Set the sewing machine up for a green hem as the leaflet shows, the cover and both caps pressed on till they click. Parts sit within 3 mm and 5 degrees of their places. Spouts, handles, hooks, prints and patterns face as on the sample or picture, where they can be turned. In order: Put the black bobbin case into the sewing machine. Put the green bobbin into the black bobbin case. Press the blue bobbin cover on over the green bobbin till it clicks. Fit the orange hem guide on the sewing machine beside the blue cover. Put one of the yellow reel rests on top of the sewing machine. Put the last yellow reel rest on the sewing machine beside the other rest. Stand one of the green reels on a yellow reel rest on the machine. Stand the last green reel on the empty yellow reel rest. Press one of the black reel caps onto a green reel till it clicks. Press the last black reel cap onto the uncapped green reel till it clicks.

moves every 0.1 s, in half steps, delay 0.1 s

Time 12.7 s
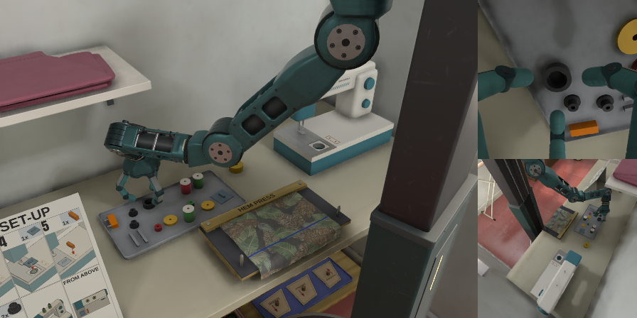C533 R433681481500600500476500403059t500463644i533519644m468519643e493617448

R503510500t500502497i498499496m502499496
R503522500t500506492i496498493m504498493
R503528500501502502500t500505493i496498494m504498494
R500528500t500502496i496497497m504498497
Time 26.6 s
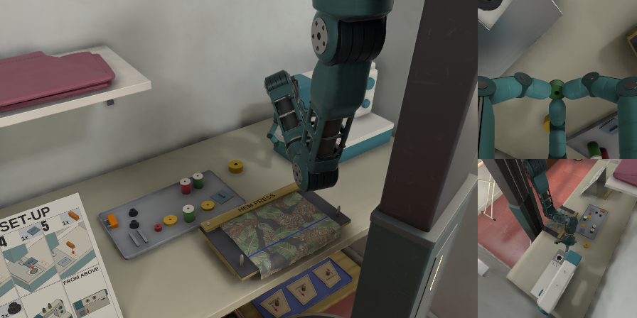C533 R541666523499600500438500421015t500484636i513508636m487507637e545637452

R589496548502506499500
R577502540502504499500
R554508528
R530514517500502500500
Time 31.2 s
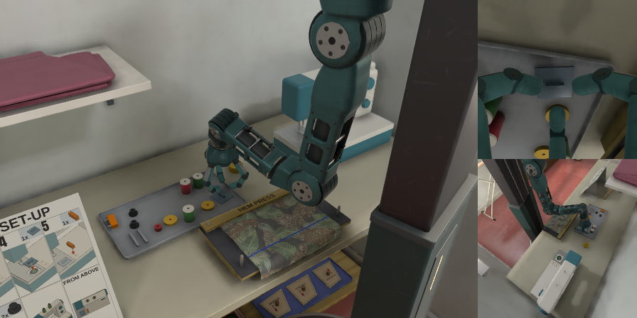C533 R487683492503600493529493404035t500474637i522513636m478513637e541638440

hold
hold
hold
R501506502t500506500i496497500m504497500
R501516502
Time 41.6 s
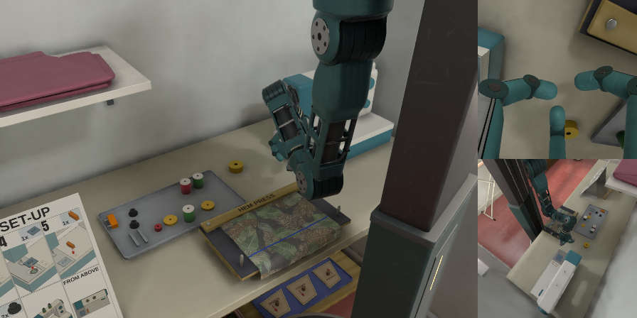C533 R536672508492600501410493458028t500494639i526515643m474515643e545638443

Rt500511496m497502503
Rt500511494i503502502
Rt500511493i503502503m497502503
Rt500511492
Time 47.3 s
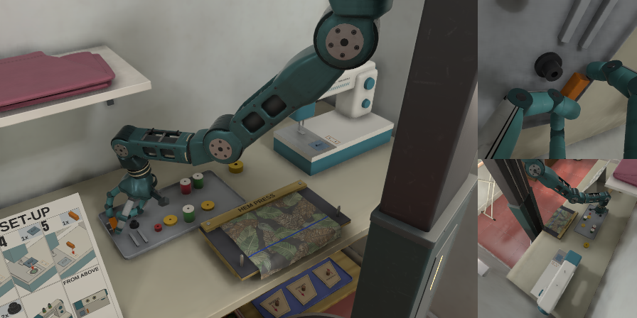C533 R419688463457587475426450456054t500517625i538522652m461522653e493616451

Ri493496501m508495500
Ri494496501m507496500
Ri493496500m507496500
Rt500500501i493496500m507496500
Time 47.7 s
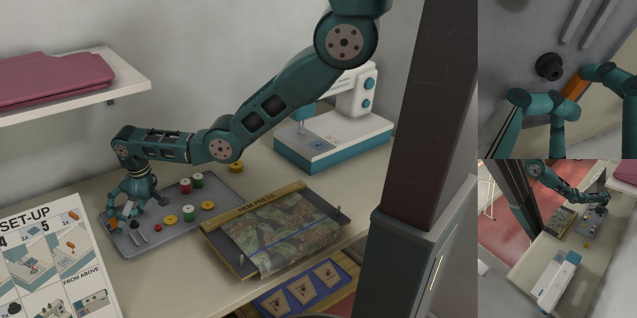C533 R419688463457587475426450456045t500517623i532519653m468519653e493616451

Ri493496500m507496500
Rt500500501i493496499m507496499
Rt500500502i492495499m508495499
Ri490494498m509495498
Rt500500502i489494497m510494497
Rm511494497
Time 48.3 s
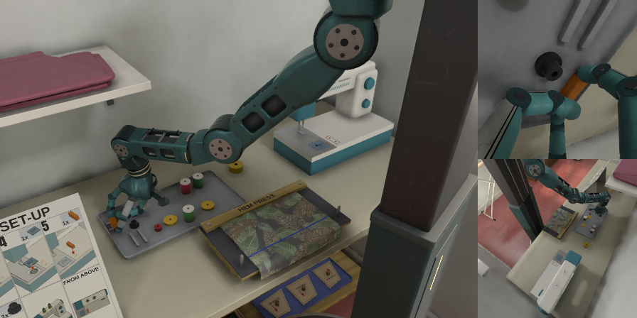C533 R419688463457587475426450456041t500517626i530517654m470517654e493616451

Rt500500498
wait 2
R500488500
R501474502
R506464516502500499500
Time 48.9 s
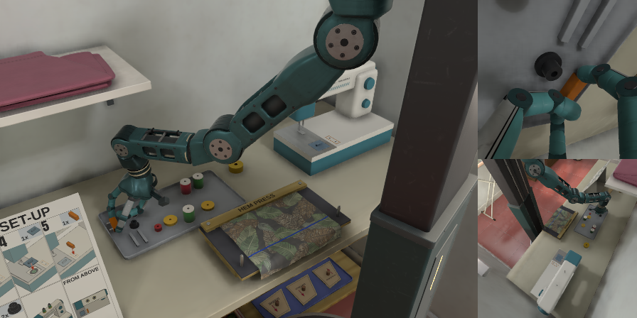C533 R419686463457587475426450456040t500517624i529517654m470517654e494617451

R515464534505500496500
R528470562506498492500
R543480587510498487500
R551486603513498484500
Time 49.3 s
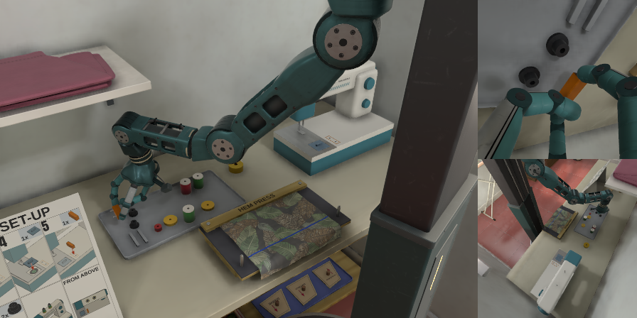C533 R424679473461589478424455454040t500517624i529517654m470517654e495617455

R558490608516496482500
R565490610516496479500
R569488606517496476500
R574484599518496475500
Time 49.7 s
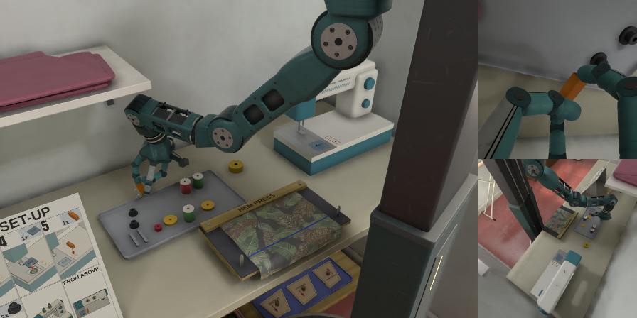C533 R437677496474596487420471448040t500517624i529517654m470517654e496614463

R582480593521496475500
R592478580521496472500
R602476567520496471500
R609474550521496469500
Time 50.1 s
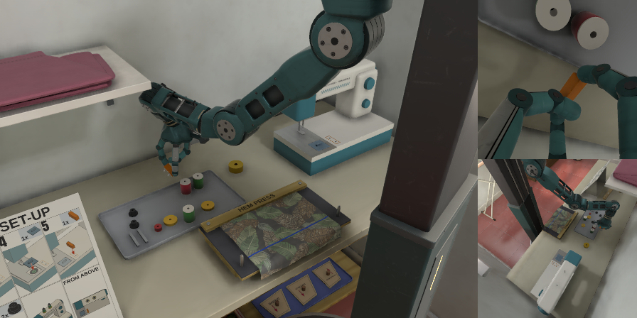C533 R456673515493600500418494443040t500517624i529517654m470517654e501616467

R617474535521496469500
R619476521521496469500
R624476512521496469500
R625476503522498467500
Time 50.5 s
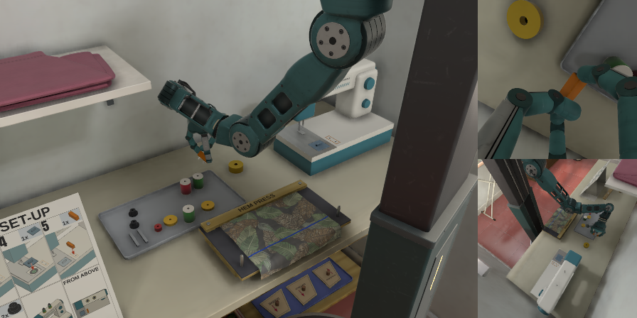C533 R481668522514598515422520441040t500517624i529517654m470517654e512626462

R625478498522500467500
R623478492522500467500
R623478489520500468500
R623478489520502468500
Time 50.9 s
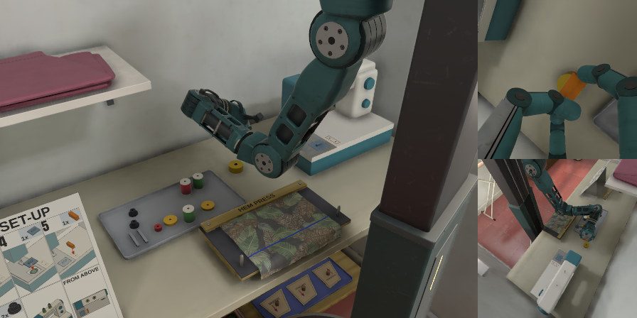C533 R508662522536589529430546446040t500517624i529517654m470517654e526634453

R625480491520504471500
R624482496520504471500
R626484505520504473500
R623488520518504475500
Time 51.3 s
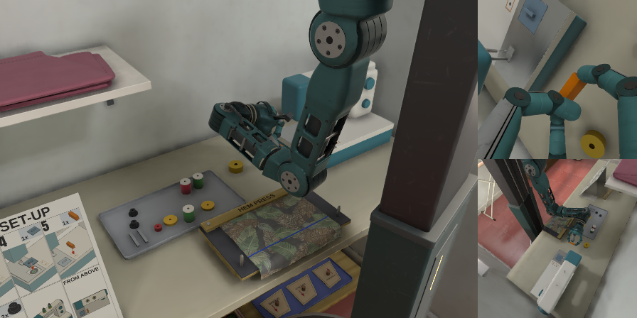C533 R535658521554574540440567456040t500517624i529517654m470517654e540638442

R619492534519504476500
R610498552518504478500
R603504565516504479500
R584510568513502484500
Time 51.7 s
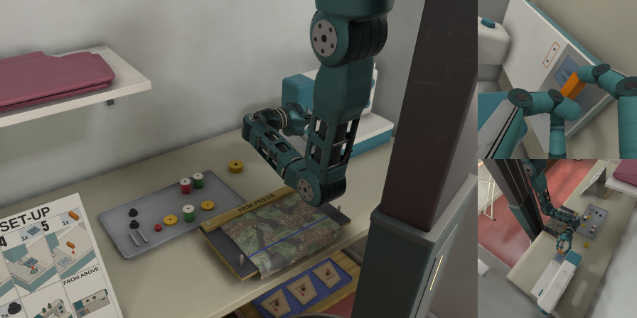C533 R561656529566559546451581467040t500517624i529517654m470517654e545638440

R567514562511502488500
R541516547508500494500
R521518529505500496500
R507512512
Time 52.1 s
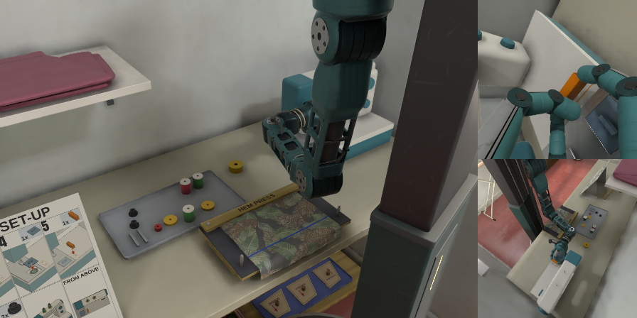C533 R573658540571551549457586472040t500517624i529517654m470517654e545638444

R503504503
hold
hold
R498504501
R496508501500498500500
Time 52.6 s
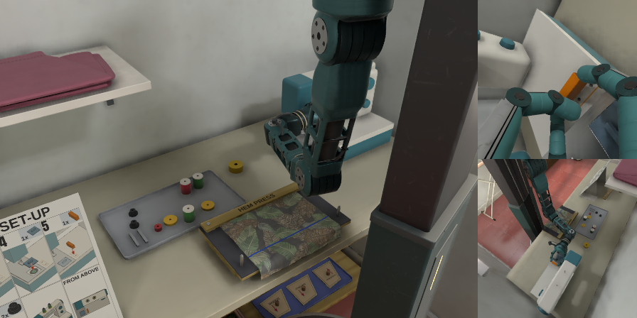C533 R574659542571550549458587473040t500517624i529517654m470517654e544638446

R497512500
R500512500
R500510500
R500508500
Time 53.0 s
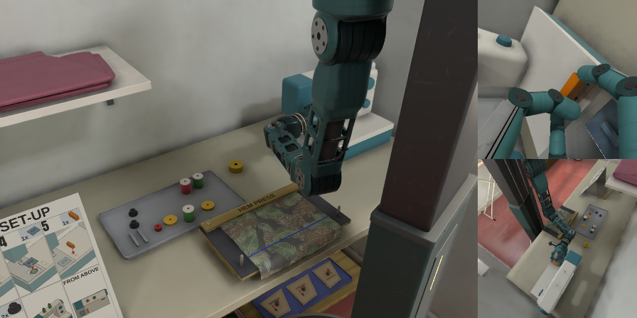C533 R574662542571550550458587473040t500517624i529517654m470517654e544638446

R500510500
R500510500
R500510500
R501510502
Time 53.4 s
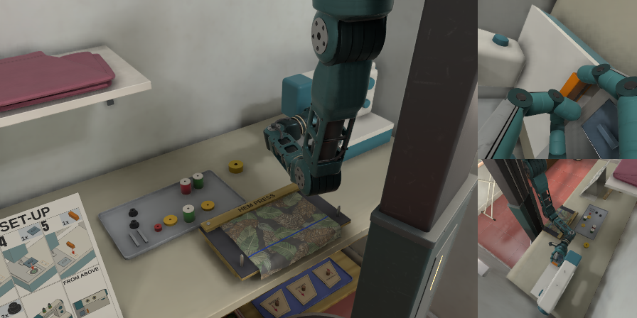C533 R573664541571550550458587473040t500517624i529517654m470517654e544638446

hold
hold
hold
Ri508504500m492504500
Rt500500501
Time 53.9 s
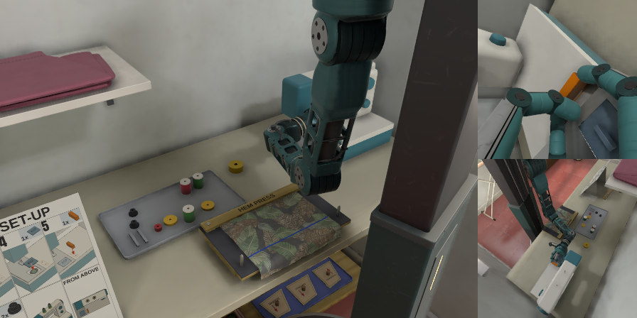C533 R574664542571550550458587473041t500517624i530517654m470517654e544638446

Ri508505500m492505500
Rt500500502i508504500m493504500
Rt500500502i508504500m497502500
Rt500500501i508505500
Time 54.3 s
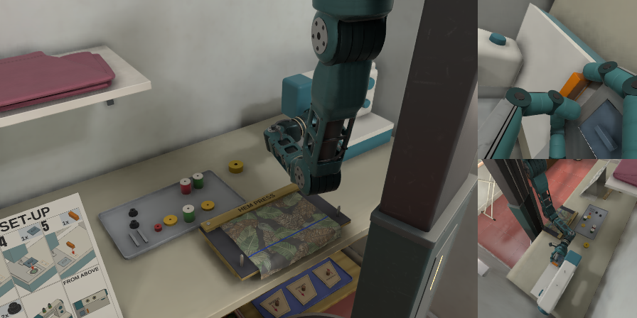C533 R574664542571550550458587473052t500517626i537521653m462522654e544638446

Rt500500498i508505499
Rt500500499i507504500m501500500
Rt500500499
Rt500500498i504503501
Ri502501502
Ri500500502
Ri499499502
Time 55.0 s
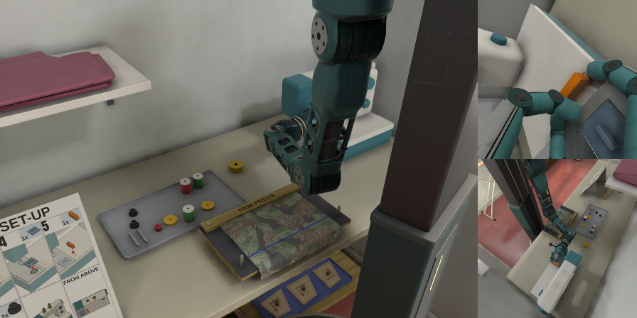C533 R574664542571550550458587472054t500517623i538522654m462522654e544638446

R501498502i498499502
R501492502t500500501i499499501
R502482499i500500499
R502478496t500500501i501501498m500500499
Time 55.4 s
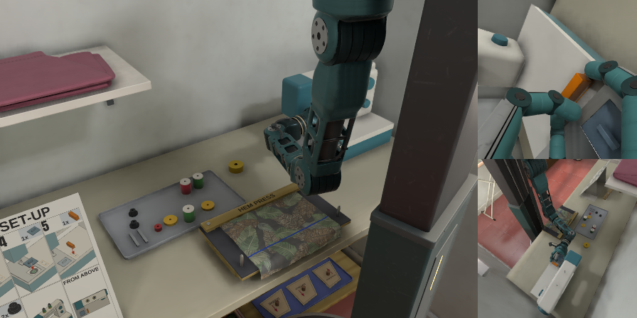C533 R574663542571550550458586472053t500517624i537521655m462522654e544638446

R504480492t500500501
R505484491t500500502i501501499
Rt500500502
R502498499t500500501
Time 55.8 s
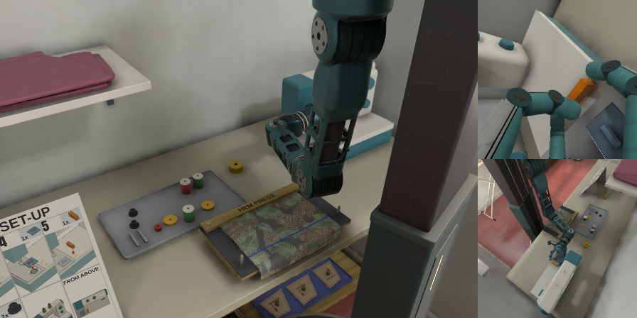C533 R575659540571550550458586473054t500517626i538522653m462522653e545638444

Rt500500498
Rt500500499
R499498498t500487505i488493490m512493490
R491498492498500501500t500460512i490494486m510494486
R479498481497498503500t500452514i497498491m504498491
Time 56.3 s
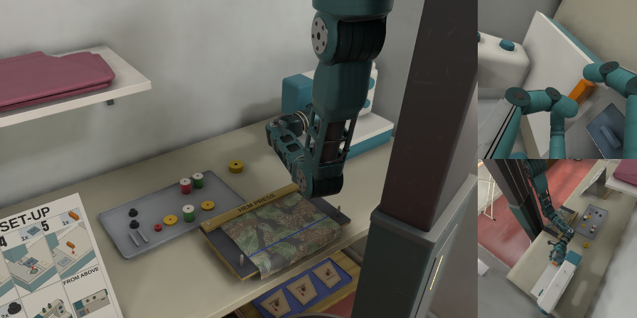C533 R574659540571551550458586472029t500501632i529516645m471517645e545638443

R462500464493498504500t500464513i504503499m496502499
R445500449488496505500t500481507m495503503
R431500438485494507500t500489505
R420502434481492508500t500495501
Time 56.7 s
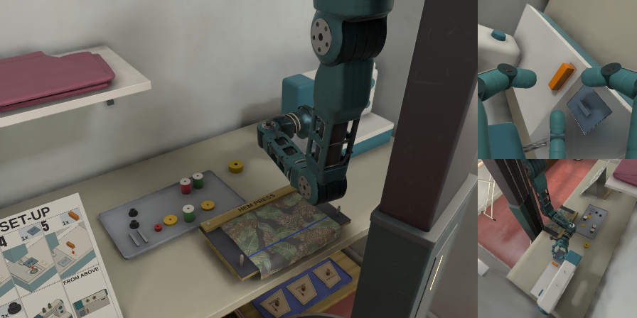C533 R563659530567556548456582465058t500464644i532519644m467519644e546639437

R413506435479492509500t500497501
R409508437478490511500t500501499
R406510443476488512500
R403510448473488512500
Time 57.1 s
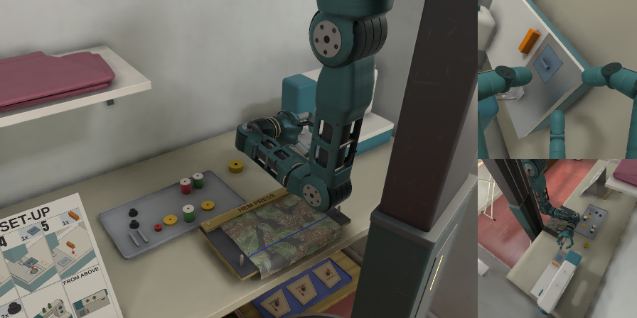C533 R544661516559568543454573449059t500462645i533519644m467519644e547639435

R401512455472486513500
R398514457471484516500t500499500
R399518459471482516500
R397518460473480514500
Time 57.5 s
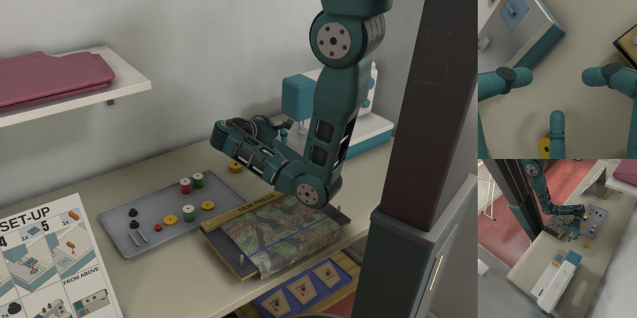C533 R523664507548581535455557431060t500462644i533519644m467519644e541638438

R399518462474478516500
R399518462474480519500
R399518462476482518500
R399516462478482518500
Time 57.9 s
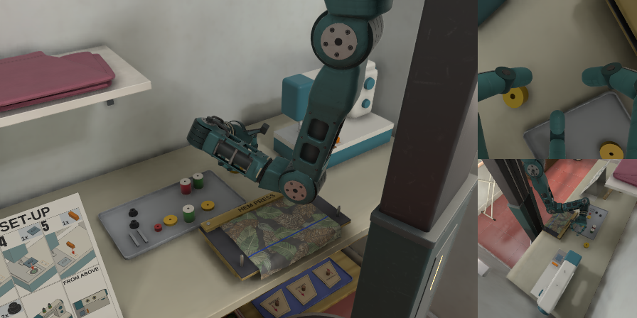C533 R501668498534591525461538416060t500462644i533519644m467519644e532637441

R400516461480482519500
R402516456480484519500
R404512452482488520500
R404508447484490518500
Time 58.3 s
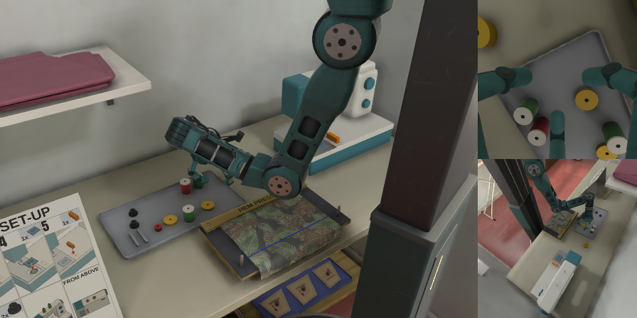C533 R479672488519597515467521408060t500462644i533519644m467519644e523635442

R408504441484490518500
R413502435486492517500
R420506428487494516500
R430514428487496513500
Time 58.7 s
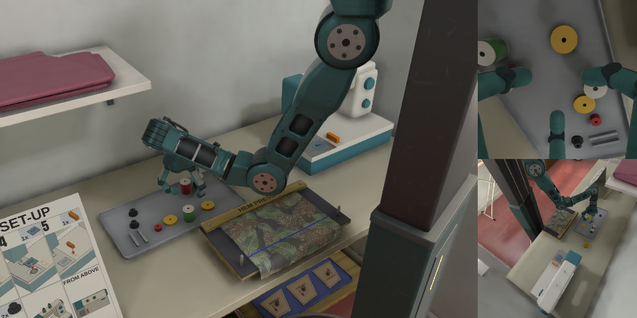C533 R460673475507600506471508405060t500462644i533519644m467519644e514631441

R449532441489498512500
R466548458492498509500
R482548478495498507500
R494536492
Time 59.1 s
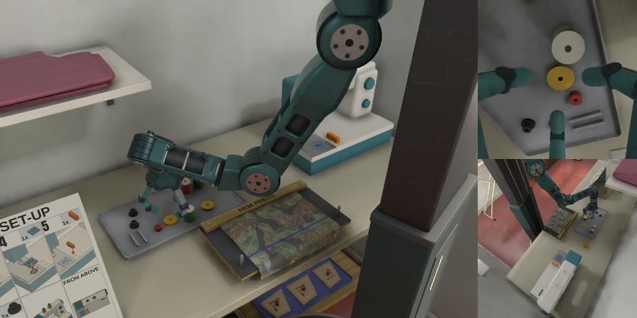C533 R452681465501600501472501404060t500462644i533519644m467519644e512630439

R500518500
R500506500
hold
hold
R502508499500498500500t500502497i498499496m503498496
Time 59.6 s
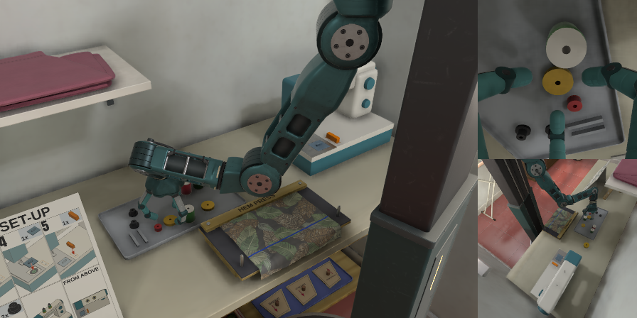C533 R451684465500600500472500404060t500462644i533519644m467519644e512631439

R502516499500496500500t500506493i496498493m505497493
R502522499500496500500i496498493
R500522500498496501500t500503496i496498496m504498496
R501518502i496497499m504498499
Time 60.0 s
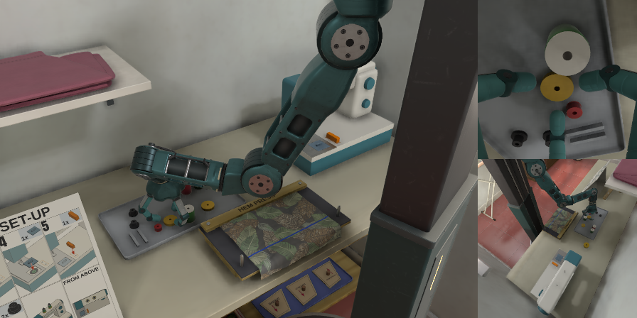C533 R452688464500600500475500403048t500467637i528516637m472516637e513631439

R500510503500498500500t500501499i496498500
R500504500t500502499i496498500m505497500
Rt500503500i496497500m505497500
Rt500503500i496497500m505497500
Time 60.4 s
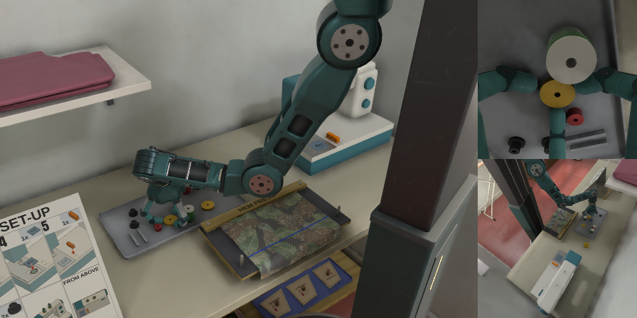C533 R452689464500600500476500403039t500469636i523513636m477513637e513631439

Rt500503500i496498500m505497500
Rt500506500i496497500m505497500
Ri500500499m500500499
Rt500505500
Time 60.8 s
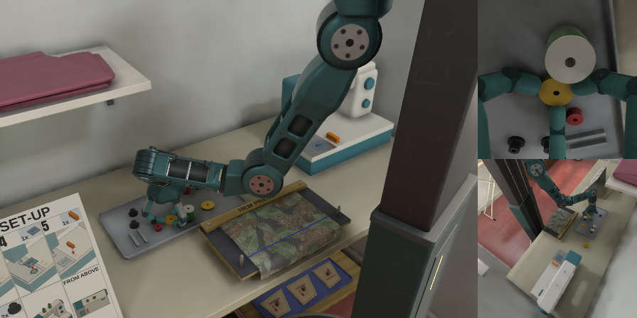C533 R452689464500600500476500403033t500474637i521512637m480512637e513631439

Rt500501499i496498498m504497497
Rt500502497i493496497m508496496
Rt500501498m507496497
hold
Rt500503499m507497497
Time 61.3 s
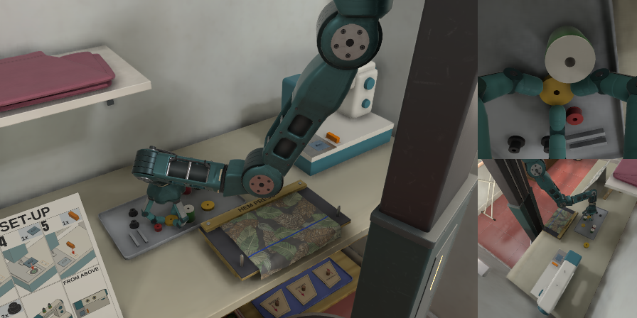C533 R452689464500600500476500403032t500475636i521512637m481511637e513631439

Ri492496497m507496497
Rt500504498i492496496m508496496
Ri491495495m509495495
R500500500t500505497i490495495m510495495
R500488500i490495495m510495495
R501472502m510495495
R506444508
R518422516501500502500i490495494m510495494
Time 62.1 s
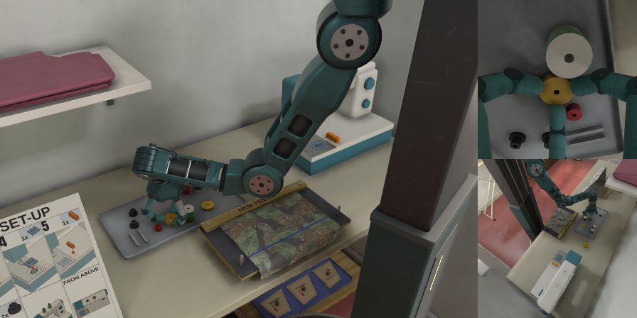C533 R452685465500600500476500403031t500474636i521512637m481511637e513631439

R538420533
R558430551501502502500
R570446566
R577460574503502500500
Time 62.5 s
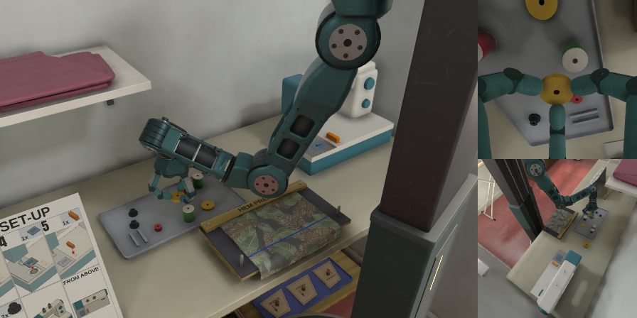C533 R461669473498600501475500403031t500474636i521512637m481511637e519633441

R576468580
R575470581503502500500
R570466582503502500500i490495494m510496494
R566460586503502500500
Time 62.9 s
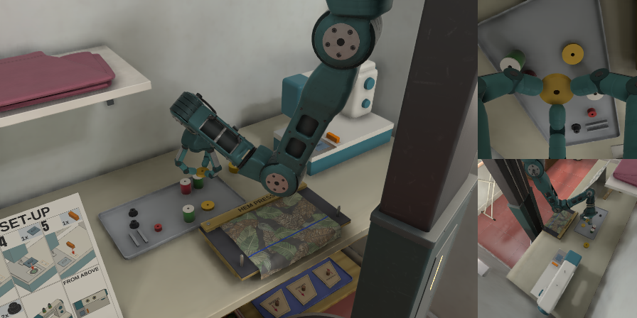C533 R477662490497600502474501403031t500474636i521512637m481511637e526635446

R561456587503504500500
R557452585i490495494m510496494
R554448585502506499500t500504498i491496495m509497495
R553446586503506497500t500503498i492497496m507497496
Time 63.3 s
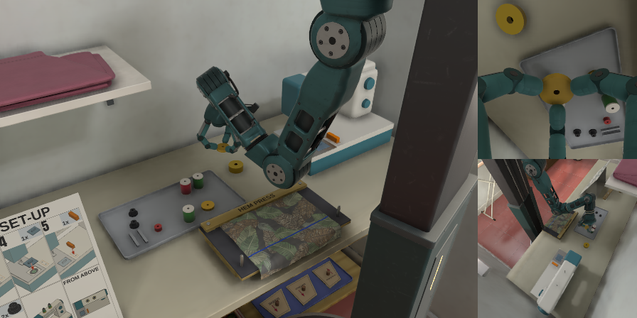C533 R490652508497600503472502404031t500474636i521512637m481511637e526633455

R553446586502508496500i492497495m507497496
R552446585500508497500i492497495m507497496
R552442585499508498500i492497496m507497496
R553442583500508497500i493497496m507497496
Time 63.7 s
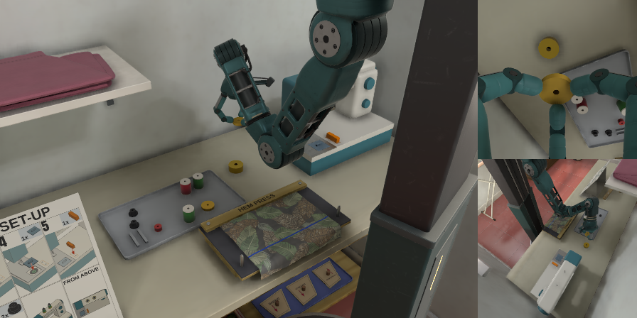C533 R501641526498600503466503406031t500474636i520512636m481511637e524627470

R556442581500510497500i493497496m507497496
R561442580499510498500i493497496m507497496
R565442576499510498500i493497497m507497496
R570444572500510500500i493497497m507497496
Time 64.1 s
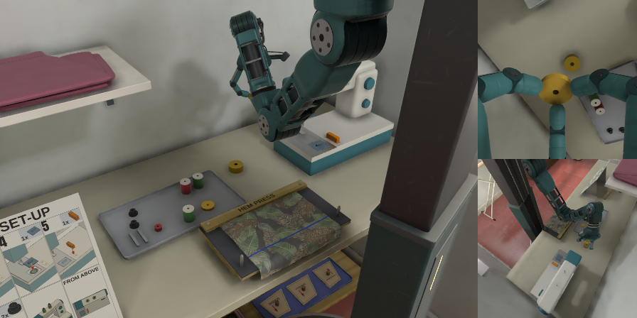C533 R513628543500600502460502408031t500474636i520512636m481511637e526617486

R575446565500510500500i493497497m507497496
R582448559500512500500i493497496m507497496
R587452552500510500500i493497496m507497496
R592454549500510500500i493497496m507497496
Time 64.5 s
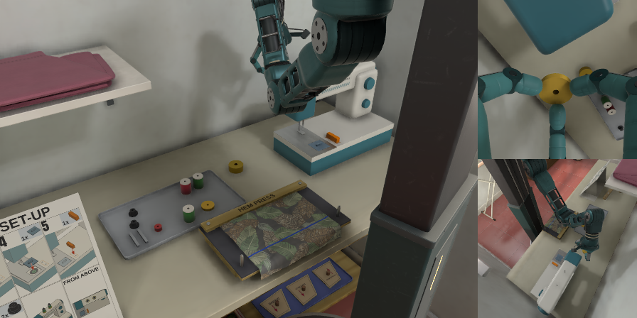C533 R530617557500600501453501412031t500474636i520512637m481511637e534607499

R598456544500510500500i493497496m507497496
R600458539498510501500i493497496m507497496
R594464532498508501500i493497496m507497496
R584470527500506500500i493497496m507497496
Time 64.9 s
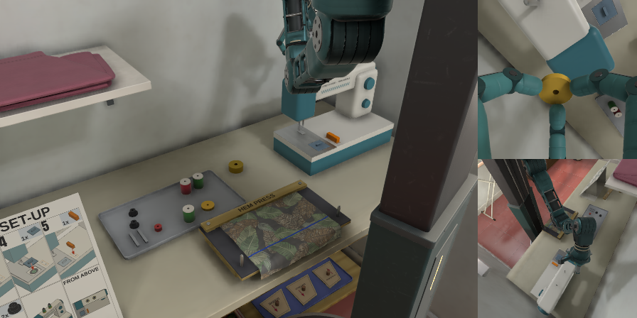C533 R550608566499600500447499415031t500474636i520512637m481511637e545598507

R561482517i493497496m507497496
R537492511500502500500i493497496m507497496
R518498506i493497496m507497496
Ri493497496m507497496
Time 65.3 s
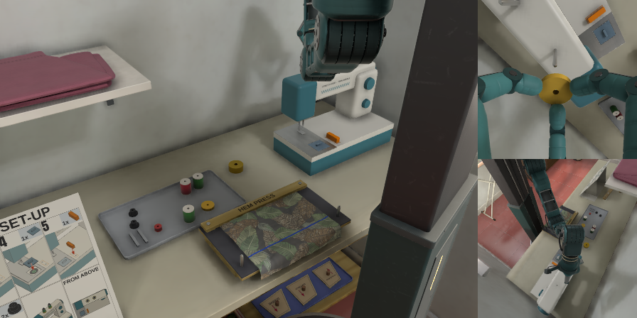C533 R562605569499600499445499417031t500474636i520512637m481511637e551594509

R500500500502500499500i493497496m507497496
Ri493497496m507497496
Ri493497496m507497496
Ri493497496m507497496
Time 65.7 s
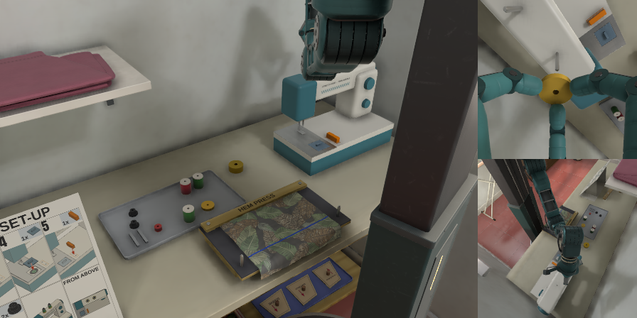C533 R562605569499600500445499417031t500474636i520512637m481511637e551594509

R506502498500500503500i493497496m507497496
R513508497499500506500i493497496m507497496
R517512496i493497496m507497496
R513514497500500503500i493497496m507497496
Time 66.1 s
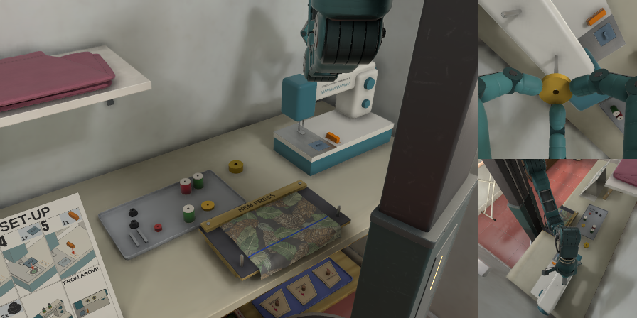C533 R564606569497600500445498417031t500474636i520512637m481511637e553595508

R507512499i493497496m507497496
R503512500i493497496m507497496
R500512500i493497496m507497496
R499514498i493497496m507497496
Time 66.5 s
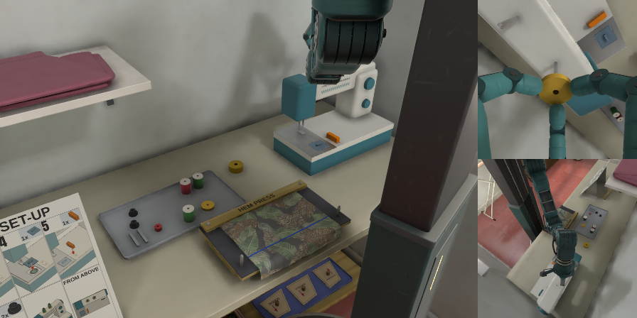C533 R565609569496600499445497417031t500474636i520512637m481511637e554597507

R499520498i493497496m507497496
R500528500i493497496m507497496
R500542500i493497496m507497496
R500552500i493497496m507497496
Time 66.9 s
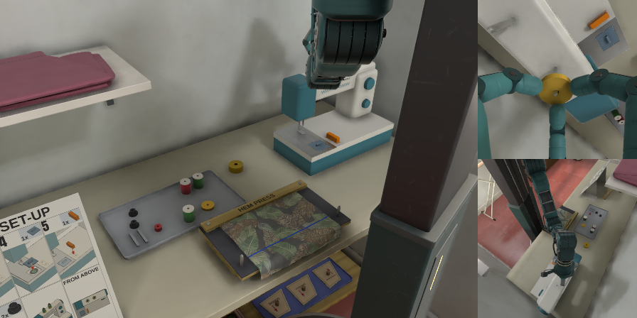C533 R565615569496600499445497417031t500474636i520512637m481511637e554601505

R500548500i493497496m507497496
R500536500i493497496m507497496
R500522500i493497496m507497496
R500510500i493497496m507497496
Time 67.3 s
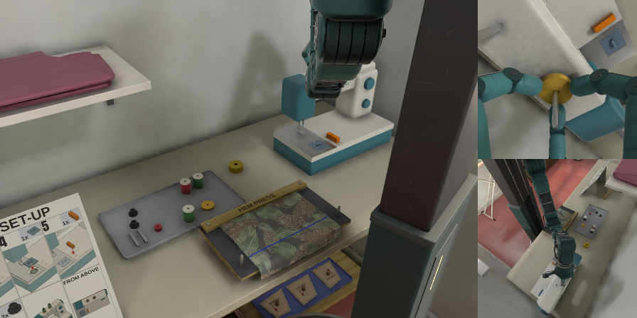C533 R565623569496600499445497417031t500474636i520512637m481511637e554605502

Ri493497496m507497496
Ri493497496m507497496
R499500498i493497496m507497496
Ri493497496m507497496
Rt500503498i495498497m506498497
R500502500t500501499i498499499m502499499
